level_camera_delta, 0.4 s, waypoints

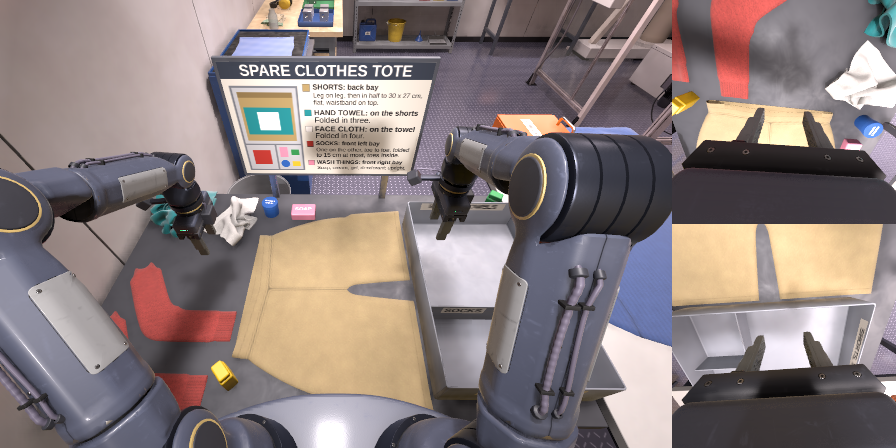R 247 542 472, 0 100 0, -2 0 100, 55. L -324 590 463, 0 100 1, -2 -1 100, 55. Base. Head 0 49. Camera 785, 0 75 66, 100 0 0

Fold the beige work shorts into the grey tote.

R489501514503489497500 L508502510501490499500 B500500500 E500499
